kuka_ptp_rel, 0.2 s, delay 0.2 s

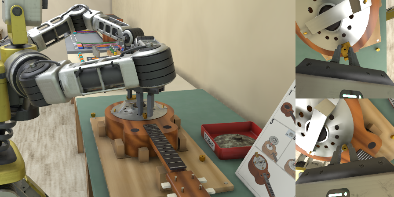R joints 110 50 -101 119 -77 88 37, 370 -177 95, 0 0 -100, 52 -85 0, 23. L joints 113 10 -106 91 -67 79 113, 415 -15 99, 0 0 -100, -61 79 0, 23. Torso joints 347. Base. Camera -146 -1092 485, 47 82 -31, 87 -50 0

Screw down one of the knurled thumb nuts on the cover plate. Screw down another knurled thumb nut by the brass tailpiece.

R: PTP_REL {A1 1.32, A2 -0.13, A3 -1.58, A4 0.03, A5 0.57, A6 -0.98, A7 24.93}
R: GRIP(0.0)
L: PTP_REL {A1 -2.13, A2 0.54, A3 2.67, A4 0.25, A5 -2.49, A6 2.01, A7 -24.49}
L: GRIP(0.0)
